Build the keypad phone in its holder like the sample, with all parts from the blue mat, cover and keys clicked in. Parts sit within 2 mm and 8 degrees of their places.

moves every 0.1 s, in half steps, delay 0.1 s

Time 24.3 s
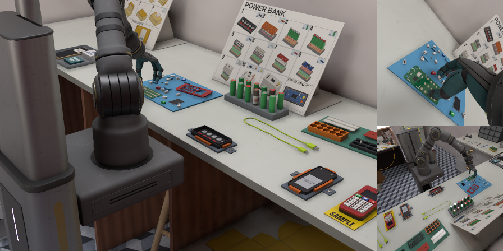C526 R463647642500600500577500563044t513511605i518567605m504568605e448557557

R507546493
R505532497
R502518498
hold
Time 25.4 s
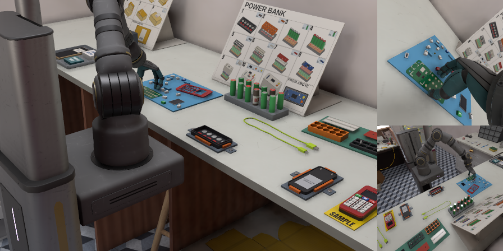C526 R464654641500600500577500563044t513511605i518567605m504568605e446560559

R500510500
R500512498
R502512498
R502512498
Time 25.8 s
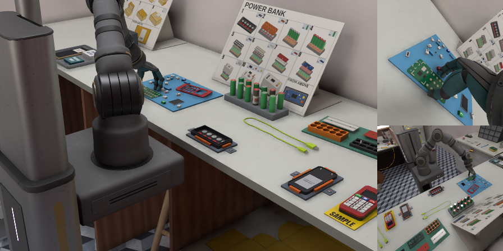C526 R463655642500600500577500563044t513511605i518567605m503568605e446561560

R502498498
hold
Ri500501500
hold
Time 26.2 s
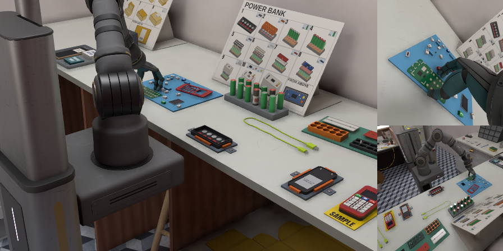C526 R463655642501600500577500564044t513511605i518567605m503568605e446561560

hold
hold
R502502500500500502500
R500504500502500502500
R500508500
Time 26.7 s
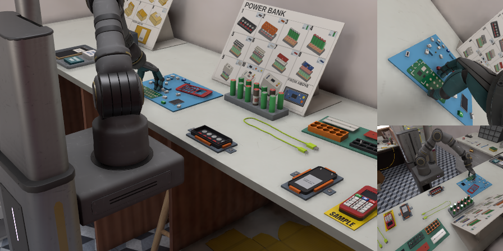C526 R464655642500600499577500563044t513511605i518568605m503567605e446561560

R500512498
R502500500
R502498498
hold
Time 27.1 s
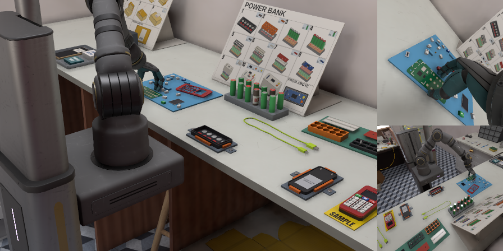C526 R463655642500600501577500563044t513511605i518568605m503567605e446561560

Ri500499500
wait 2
R500500500
R500502500t500503500i500497500m500498500
Rt500505500i500495500m500495500
Ri500495500
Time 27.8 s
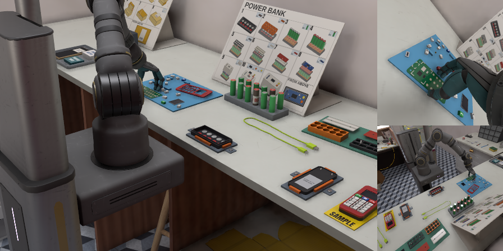C526 R463655642500600500577500563043t513512605i518566605m503567605e446560560

Rt500504500i500495500m500495500
Rt500504500i500495500m500495500
Rt500504500i500495500m500495500
Rt500505500i501500500m500495500
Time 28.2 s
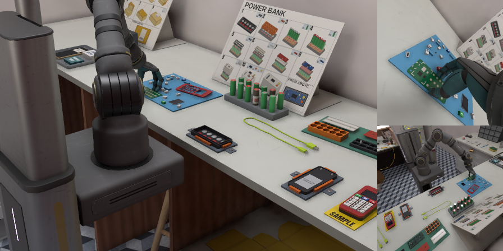C526 R463655642500600500577500563033t513516605i517561605m503563605e446560560

Rt500500499m500497500
Rt500505499i500497499m500498499
Rt501509498i499494499m500497499
Rt501511498i499493499m500496499
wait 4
R502500498
hold
hold
hold
R502496498
R502492498
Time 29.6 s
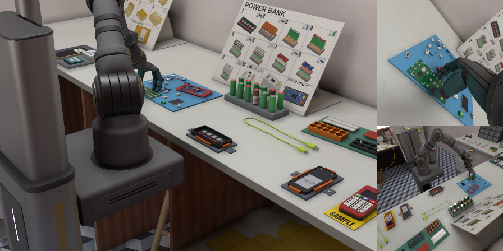C526 R463655642500600500577500563033t512516604i518560606m503563605e446560560

R502486498
R502478498
R502468498
R503456496
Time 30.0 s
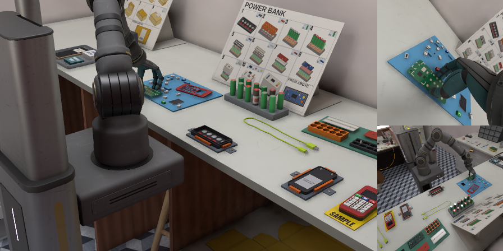C526 R464653642500600500577500563033t512516604i518560606m503563605e447560559

R512448490500504500500
R524444480498508500500
R545446463498514500500
R566452446500520500500
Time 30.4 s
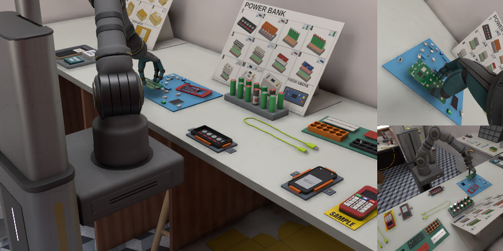C526 R465645640500600500579500562033t512516604i518560606m503563605e448556556

R590466426500528500500
R604480412500532500500
R612492401498536500500
R615498398498536500500
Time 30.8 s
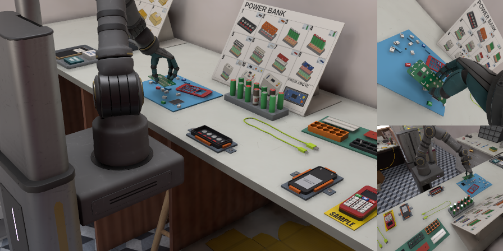C526 R478640629500600500587500550033t512516604i518560606m503563605e452551549

R615498396498536500500
R613498395500536500500
R611500393500538500500
R609500393500538500500
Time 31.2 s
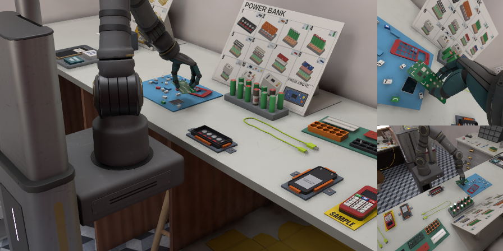C526 R496640613500600500595500533033t512516604i518560606m503563605e456547541

R608500390498538500500
R604500388498536500500
R603500386498536500500
R599500383500536500500
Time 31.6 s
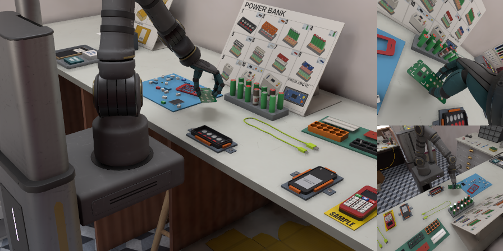C526 R512640596499600500599501513033t512516604i518560606m503563605e460545535

R597500383500536500500
R593500382500538500500
R591500380498538500500
R588500377498538500500
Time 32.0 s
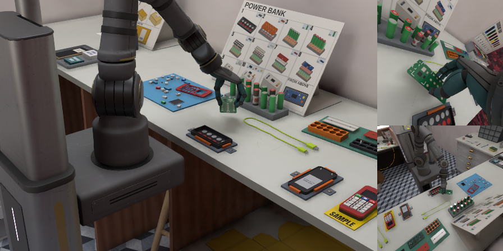C526 R527640578499600500600501494033t512516604i518560606m503563605e463543530

R584498374498536500500
R583498372500536498500
R579498369500536498500
R577500369500536498500
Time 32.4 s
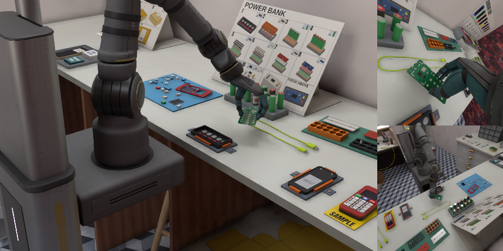C526 R540640559499600500597501474033t512516604i518560606m503563605e465543527

R573500366498536500500
R571500366498538500500
R570498364498538500500
R568498361500538500500
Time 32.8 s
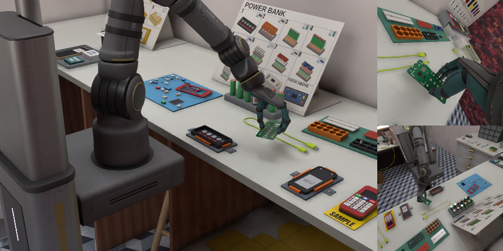C526 R551640538499600500590501456033t512516604i518560606m503563605e469543527

R566498361500536500500
R564500361498536500500
R562500360498536498500
R560502362498536498500
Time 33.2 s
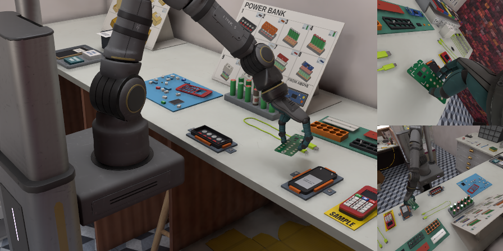C526 R561640517499600500579501439033t512516604i518560606m503563605e475546530

R554508375500532498500
R545518392500528500500
R533526422500520500500
R521532447
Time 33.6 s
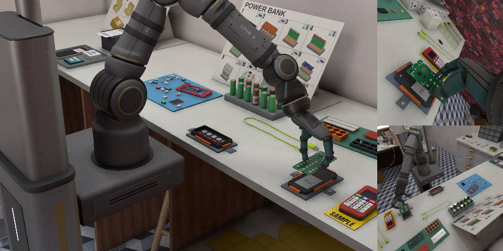C526 R569641498499600500568501426033t512516604i518560606m503563605e486550530

R513530472498506498500
R506526487
hold
hold
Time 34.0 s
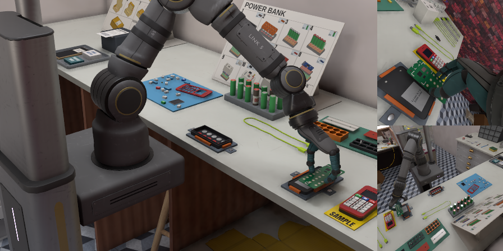C526 R572646493500600500565500424033t512516604i518560606m503563605e492553531

hold
hold
R500500500
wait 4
R500500502
hold
hold
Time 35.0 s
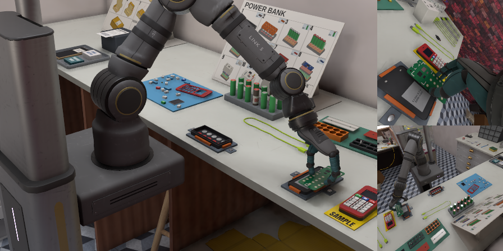C526 R572647493500600500565500424033t512516604i518560606m503563605e492554531

R500500500
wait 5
R498504512
R494508523
R490512533500502500500
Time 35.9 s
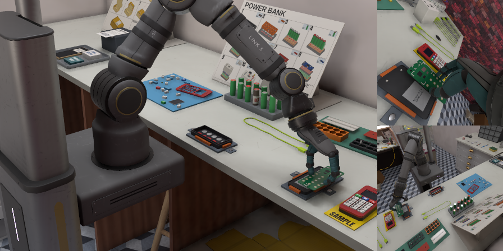C526 R571647494500600500565500424033t512516604i518560606m503563605e492554532

R490514537
R489514539
R490516537
R493516527
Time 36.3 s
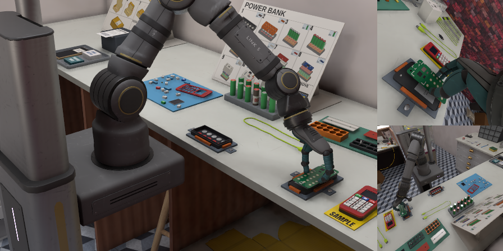C526 R570649499500600500564499423033t512516604i518560606m503563605e491554535

R497516516502500500500
R499514506
R500510500
R500508500
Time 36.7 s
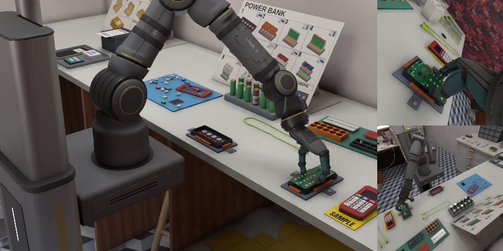C526 R569651502500600500564500423033t512516604i518560606m503563605e491555537

R500506500
R502506500
R502506500
hold
